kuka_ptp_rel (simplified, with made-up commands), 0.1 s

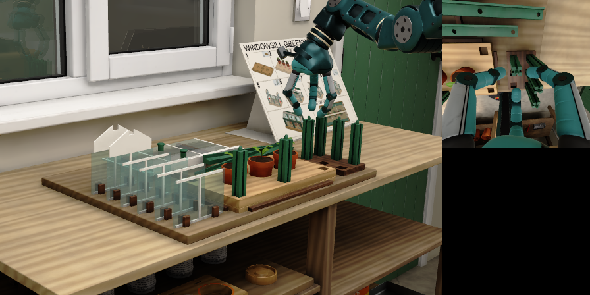R joints 62 49 54 35 -90 100, 393 -485 1055, -3 -12 -99, -94 -33 6, 41, tips 0 -29 152, 25 15 152, -25 14 152. Torso joints 832. Base. Camera 534 1150 1380, 4 -97 -25, -100 -5 3

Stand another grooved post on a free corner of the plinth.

PTP_REL {A1 0.07, A2 -0.06, A3 -2.22, A4 0.01, A5 1.83, A6 -1.37}
GRIP(41.1)
